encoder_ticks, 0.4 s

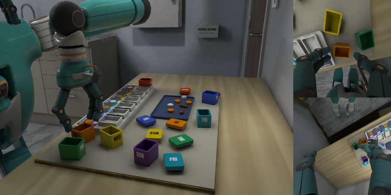R joints 153 54 -77 99 131 -101 -6, 370 -36 307, 0 0 -100, 0 100 0, 126, tips 0 -75 146, 12 74 147, -12 74 147. L joints 119 66 -79 120 -79 86 -3, 429 127 65, 1 0 -100, 13 -99 0, 58, tips 0 38 145, 12 -37 146, -12 -37 146. Torso joints 384. Base. Camera 923 -162 310, -65 69 -33, 73 68 -3
3791,2661,1169,3174,3543,896,1977,126,0,-75,146,12,74,147,-12,74,147,3398,2800,1151,3413,1152,3022,2014,58,0,38,145,12,-37,146,-12,-37,146,384,0,0,2048

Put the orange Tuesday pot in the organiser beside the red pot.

3791,2661,1169,3173,3543,896,1977,126,0,-75,146,12,74,147,-12,74,147,3374,2794,1140,3420,1122,3004,2016,58,0,38,145,12,-37,146,-12,-37,146,384,0,0,2048
